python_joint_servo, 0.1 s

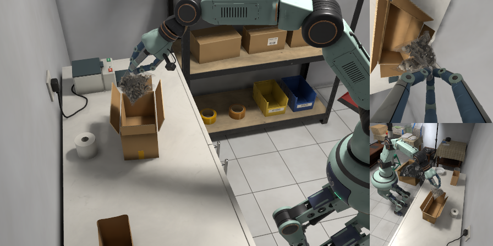R joints 25 23 61 14 45 -19, 667 -258 320, 65 -16 -75, 74 -11 66, 3, tips 0 -9 149, 6 7 148, -10 3 148. Torso joints 159. Camera 748 760 973, -17 -74 -66, -97 23 -1
arm.servo_j([0.429, 0.399, 1.073, 0.252, 0.779, -0.336])
arm.gripper.move(0.003)
arm.move_thumb(0.000, -0.009, 0.149)
arm.move_index(0.006, 0.007, 0.148)
arm.move_middle(-0.010, 0.003, 0.148)
torso.move(0.159)

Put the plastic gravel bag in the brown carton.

arm.servo_j([0.458, 0.465, 0.984, 0.244, 0.829, -0.337])
arm.gripper.move(0.015)
arm.move_thumb(0.000, 0.013, 0.136)
arm.move_index(-0.015, -0.009, 0.132)
arm.move_middle(0.014, -0.008, 0.132)
